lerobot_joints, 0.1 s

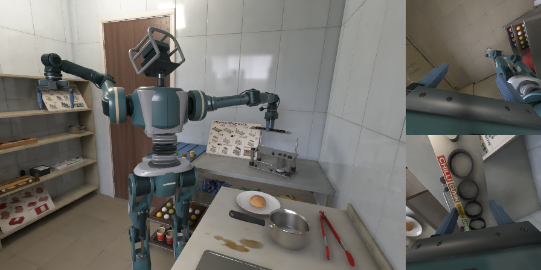R joints 73 128 -83 66 102 -88 -87, 10 -760 273, 0 0 -100, 42 -91 0, 71. L joints 110 0 58 122 55 104 47, 154 472 425, 0 0 -100, 0 -100 0, 110. Torso joints 479. Base. Camera -1023 258 519, 88 -43 -22, -43 -90 3
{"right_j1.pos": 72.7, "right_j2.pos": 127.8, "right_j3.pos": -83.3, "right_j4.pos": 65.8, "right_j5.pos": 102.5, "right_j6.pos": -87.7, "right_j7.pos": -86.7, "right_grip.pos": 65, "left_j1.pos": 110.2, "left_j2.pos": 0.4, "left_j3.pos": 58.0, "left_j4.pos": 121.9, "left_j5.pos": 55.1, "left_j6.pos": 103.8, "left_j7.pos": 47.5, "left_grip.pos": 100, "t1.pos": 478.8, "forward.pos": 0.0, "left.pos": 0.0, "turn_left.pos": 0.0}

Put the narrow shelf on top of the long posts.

{"right_j1.pos": 73.8, "right_j2.pos": 124.7, "right_j3.pos": -85.1, "right_j4.pos": 53.5, "right_j5.pos": 102.1, "right_j6.pos": -88.1, "right_j7.pos": -95.0, "right_grip.pos": 56, "left_j1.pos": 110.2, "left_j2.pos": 0.5, "left_j3.pos": 58.0, "left_j4.pos": 121.9, "left_j5.pos": 55.2, "left_j6.pos": 103.7, "left_j7.pos": 47.5, "left_grip.pos": 100, "t1.pos": 478.8, "forward.pos": 0.2, "left.pos": 0.2, "turn_left.pos": 0.0}
